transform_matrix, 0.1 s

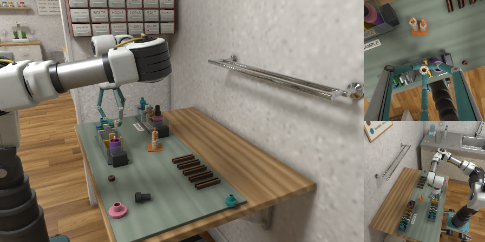R 397 25 924, 7 -3 -100, -75 -66 -4, 19, tips 0 -16 198, 13 8 199, -13 8 199. Base. Camera 185 -972 1332, 41 83 -38, 90 -44 0
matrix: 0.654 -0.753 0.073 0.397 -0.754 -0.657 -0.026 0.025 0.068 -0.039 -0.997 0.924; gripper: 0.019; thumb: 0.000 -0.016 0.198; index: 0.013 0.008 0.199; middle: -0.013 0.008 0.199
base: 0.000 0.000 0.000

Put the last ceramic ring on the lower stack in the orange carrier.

matrix: 0.475 -0.877 0.075 0.465 -0.877 -0.479 -0.047 0.005 0.077 -0.043 -0.996 0.922; gripper: 0.005; thumb: 0.000 -0.004 0.194; index: -0.003 -0.002 0.193; middle: 0.002 -0.002 0.193
